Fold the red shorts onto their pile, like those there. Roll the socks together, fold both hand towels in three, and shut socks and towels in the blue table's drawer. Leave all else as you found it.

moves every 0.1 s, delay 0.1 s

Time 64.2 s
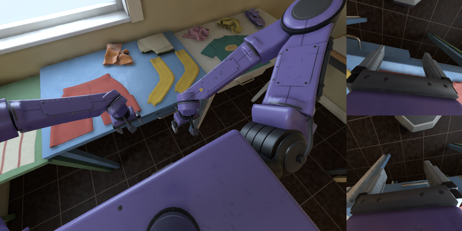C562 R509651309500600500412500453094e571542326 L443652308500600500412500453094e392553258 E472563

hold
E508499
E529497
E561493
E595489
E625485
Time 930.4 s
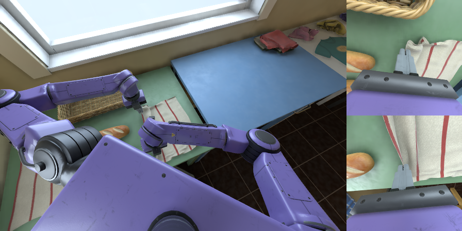C562 R473653280489599495593512535002e562604273 L451651332504600501594496535002e377581291 E526562

R489511495500500502500 L488516495
R489510496499500502500 L489515496
R491510496499500502500 L491514496
R493508497499500502500 L493512497501500500500
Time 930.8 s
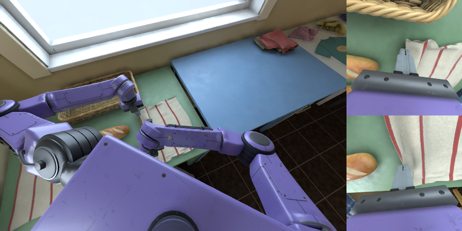C562 R470656279487599495593514535002e561606272 L448655331505600501594495535002e376584287 E526562

R495507498 L495510497
hold
hold
hold
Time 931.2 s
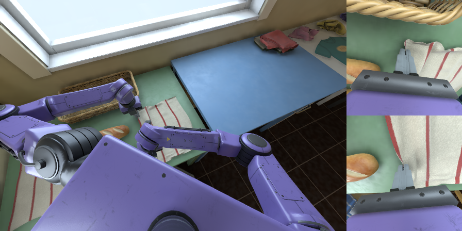C562 R468658278486599494593515535002e559608271 L446658330505600502594495535002e375586284 E526562

R500500500
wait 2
R500500500500500501511 L500500500499500501511
R500500500499500502517 L500500500499500502517
R499500500 L498501500
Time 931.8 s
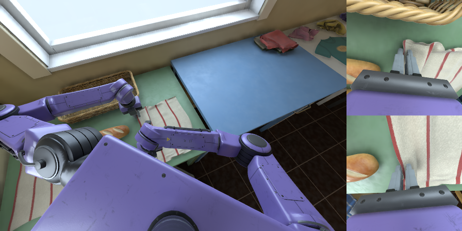C562 R468658278485599494592516535019e560608271 L446658330504600501594496535019e375585285 E526562

R497500499 L496501499
R494500498 L493501498
R492500496 L491500496
R491501496 L490500496
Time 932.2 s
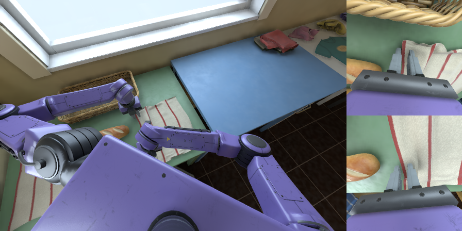C562 R467658278484599493592517535019e559609271 L445659329503600501594497535019e375586283 E526562

R490501496 L489501495
R489500496 L489500496
R490500496 L489500495
R492498496 L490498496
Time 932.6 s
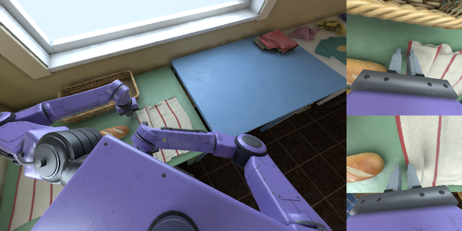C562 R464659277484599493592517535019e556609271 L441659328503600501594497535019e374588278 E526562

R494495497 L493495497
R497489499 L497489499
R500483500500500500505e500496503 L501483500500500500505
R504476502 L505476502
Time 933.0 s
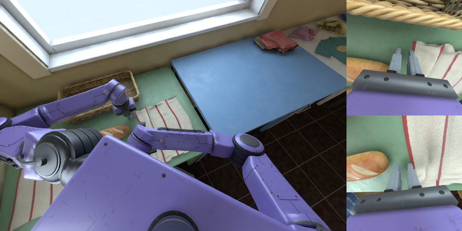C562 R462656276484599494592517535023e554608271 L440656327503600501594497535024e373588275 E526562

R508471503500500500507 L509472503500500500506
R512468504 L513468505
R514469505500500500503 L515469505
R517475505 L513475505
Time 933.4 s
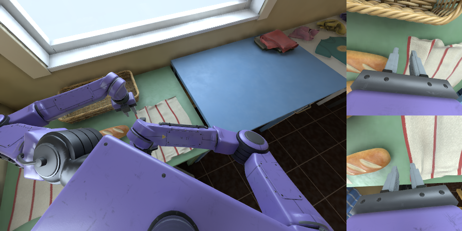C562 R465646277484598494592517535033e557604273 L443646329503600502594497535030e374587278 E526562

R520483505501499499504 L510483503499500500507
R526487506501498498500 L508488503
R533488508501497498507 L508489503500501501506
R541486511501497497500 L510488504500501501500
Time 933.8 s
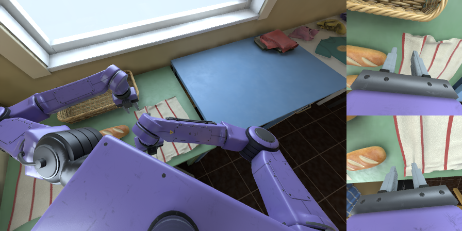C562 R473641279485599495592516536044e563601274 L446641330503600501594497535043e374585283 E526562

R546484512501496497506 L512487505500502502506
R550485512502496496500 L513486506
R551486512502496496506 L513486506499501501506
R551487512502495497500 L513487506499501501500
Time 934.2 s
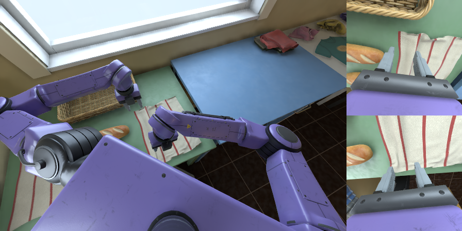C562 R485637283488599496591513540056e572597274 L449638331501600501594499533055e375582287 E526562

R551488512501494497506 L513487505499501501506
R552489513501494497500 L514487506
R552490513501494497506 L514488506500502501507
R552490513501494497500 L514488507
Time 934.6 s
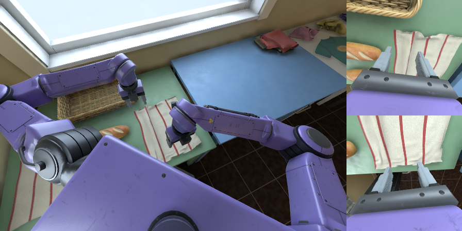C562 R504633287492600497588509546068e589590269 L454633333500600500595500532068e379576296 E526562

R552490513501493497506e536485479 L514489506500502500506
R552491512501493497500 L514489507500502500500
R553491513501493497507 L515489507500502500506
R553492512501494497500 L515489507500502500500
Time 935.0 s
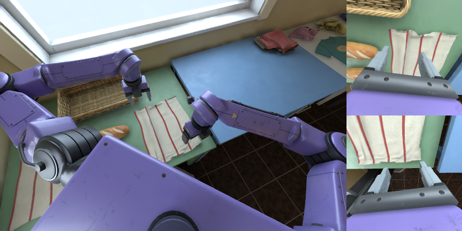C562 R518630291494600498585506552081e598586264 L458630335500600500595500530080e381571300 E526562

R553492513501494497506 L515489507500502500507
R553493513501494497500 L515490508500502499500
R552494513501493497505 L515490508500502499505
R550495512501494498500 L515491508500502499500
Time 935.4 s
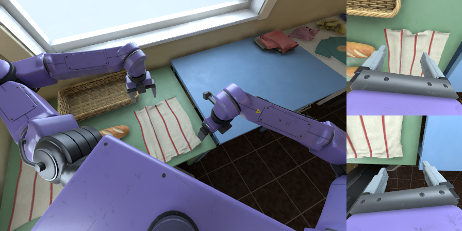C562 R535628295497600498581503558092e608581256 L462627337500600500596501528092e385566305 E526562

R545496511501494498500 L514492507500502500500
R538498509501495498500 L512494505
R529498507 L509495504
R518499504 L505497503500501500500
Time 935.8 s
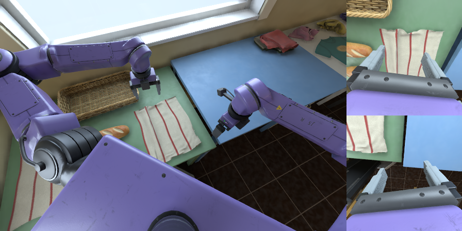C562 R550627299500600500577501564092e615576246 L467624340500600500597500526092e389561309 E526562

hold
R503500501
L500500500
hold
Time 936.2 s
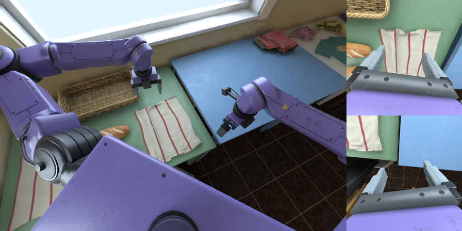C562 R553626299500600500577500564092e616576245 L467624340500600500597500525092e390560310 E526562

hold
hold
hold
hold
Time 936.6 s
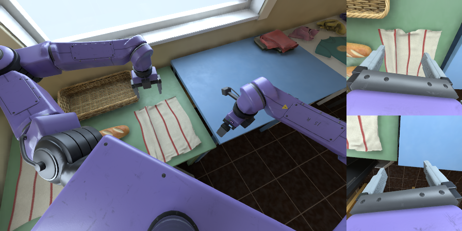C562 R553626299500600500577500564092e616576245 L467624340500600500597500525092e390560310 E526562

hold
hold
hold
hold
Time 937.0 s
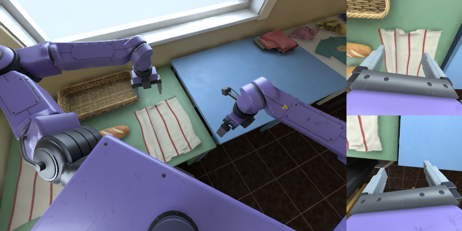C562 R553626299500600500577500564092e616576245 L467624340500600500597500525092e390560310 E526562

done
